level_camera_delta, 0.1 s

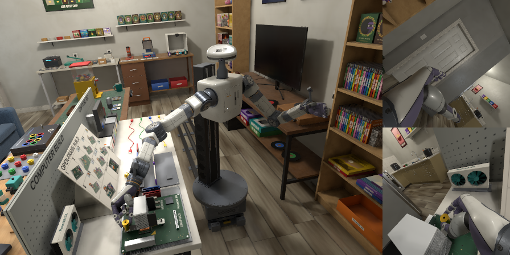R -295 680 647, 33 54 -77, -93 4 -37, 7, tips 12 33 123, 15 65 126, 7 45 63, -10 43 56, -22 42 51. L 588 491 1144, -73 -17 -66, -68 19 70, 96, tips 15 12 123, 21 -106 124, 4 -106 125, -13 -107 122, -28 -104 102. Base. Camera 740, -3 43 90, 100 8 0

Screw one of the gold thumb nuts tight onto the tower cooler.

R498500500500501500493t503508498i501490497m500500500r500501500l500500500 L499500500 B500500500
